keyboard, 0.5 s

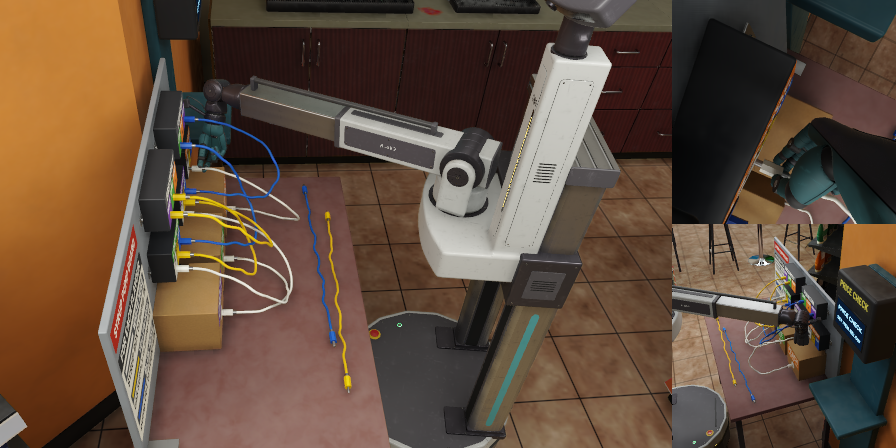R -342 1117 1491, -17 47 -86, 3 88 48, 10, tips 14 34 122, 24 59 122, 6 59 124, -8 29 64, -17 31 57. Base. Camera 2095, 4 66 75, 100 -6 0

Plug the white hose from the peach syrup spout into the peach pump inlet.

> a17 f1 s4 x10 thumb 2 12 -10 index -1 -8 -4 middle -1 -7 -5
